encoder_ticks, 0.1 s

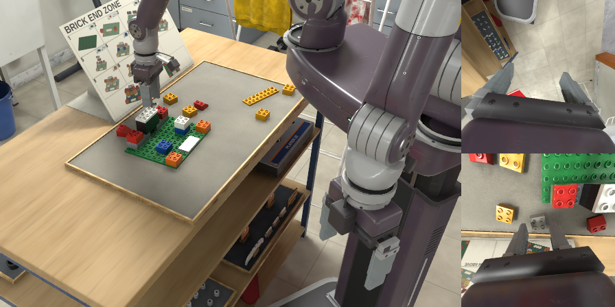R joints 59 66 23 61 1 30 -13, 305 -589 52, 0 1 -100, 72 69 1, 43. L joints 17 6 31 122 0 20 -17, 317 265 259, 0 0 -100, 0 100 0, 94. Torso joints 897. Base. Camera 713 592 832, -39 -68 -62, -87 49 1
2717,2801,2309,2740,2056,2392,1899,43,2238,2117,2405,3438,2049,2280,1858,94,897,0,0,2048

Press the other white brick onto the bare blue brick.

2717,2801,2311,2741,2056,2389,1899,43,2238,2117,2405,3438,2048,2280,1858,94,897,0,0,2048
